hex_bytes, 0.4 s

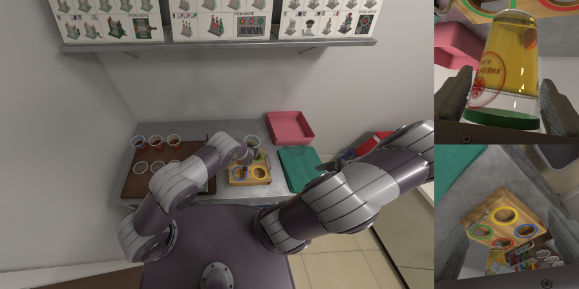R 455 621 265, -32 93 17, -49 -1 -87, 94. L 198 716 500, 33 62 72, -91 0 41, 77. Base. Camera 928, 0 81 59, 100 0 0

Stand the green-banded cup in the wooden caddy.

80080080080080080000075B5DFA498247F8816393800800800
